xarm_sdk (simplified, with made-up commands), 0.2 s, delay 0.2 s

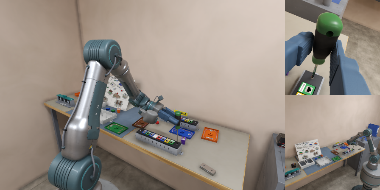R 471 -260 201, -10 -92 -37, -99 11 -1, 32. Base. Camera -278 -348 597, 89 33 -32, 34 -94 0
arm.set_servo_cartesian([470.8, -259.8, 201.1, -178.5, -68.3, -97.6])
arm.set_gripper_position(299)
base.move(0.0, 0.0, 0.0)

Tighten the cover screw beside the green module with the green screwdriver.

arm.set_servo_cartesian([470.1, -257.7, 195.2, -180.0, -67.8, -106.6])
arm.set_gripper_position(0)
